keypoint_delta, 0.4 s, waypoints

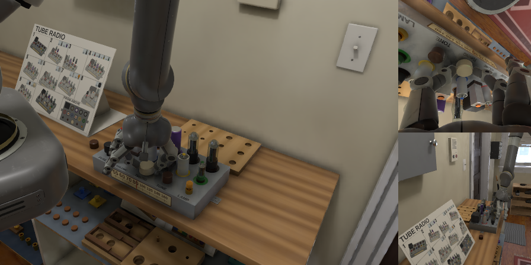R -98 529 693, -5 97 26, -100 -5 -1, 33, tips 0 -30 175, 30 97 176, 0 26 177, -30 95 176. Base. Camera 610, 4 52 85, 100 -7 0

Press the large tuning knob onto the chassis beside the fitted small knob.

R499510501484499500515501500t500522492i500500500m500466486r500500500 B500500500
